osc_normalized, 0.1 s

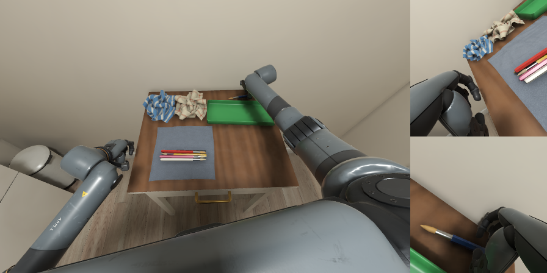R 738 -393 815, -1 1 -100, 97 -23 -1, 10, tips 18 28 107, 26 65 109, 6 44 75, -13 40 67. L 456 210 861, 0 1 -100, -98 18 0, 12, tips 18 -27 107, 26 -66 109, 6 -44 75, -13 -40 66. Base. Head -13 56. Camera 119 -16 1438, 54 -12 -83, -22 -98 0

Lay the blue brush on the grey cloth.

[0.000, -0.002, -0.026, 0.000, 0.000, 0.005, 0.78, 0.000, 0.000, 0.000, 0.000, 0.000, 0.000, 0.000, 0.000, 0.000, 0.000, 0.000, 0.000, 0.000, 0.000, 0.000, 0.000, 0.000, 0.000, 0.76, 0.000, 0.000, 0.000, 0.000, 0.000, 0.000, 0.000, 0.000, 0.000, 0.000, 0.000, 0.000, 0.000, 0.000, 0.000, 0.000, 0.000]
